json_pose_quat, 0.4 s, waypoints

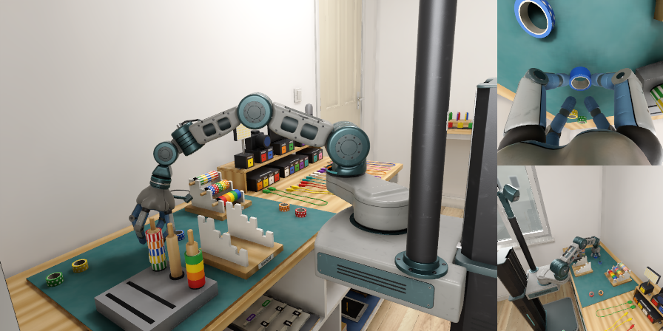R 658 270 844, 14 31 -94, -36 90 24, 41, tips 0 -36 157, 37 0 157, 0 24 154, -24 0 153. Base. Camera -181 799 1294, 61 -75 -26, -78 -62 -7
{"arm": {"position": [0.658, 0.270, 0.844], "rotation": [0.099, -0.173, 0.969, 0.142], "gripper": 0.041, "thumb": [0.000, -0.036, 0.157], "index": [0.037, 0.000, 0.157], "middle": [0.000, 0.024, 0.154], "ring": [-0.024, 0.000, 0.153]}, "base": [0.000, 0.000, 0.000]}

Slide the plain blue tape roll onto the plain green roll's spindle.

{"arm": {"position": [0.625, 0.279, 0.933], "rotation": [0.100, -0.162, 0.972, 0.137], "gripper": 0.026, "thumb": [0.000, -0.030, 0.154], "index": [0.027, 0.000, 0.153], "middle": [0.000, 0.023, 0.154]}}
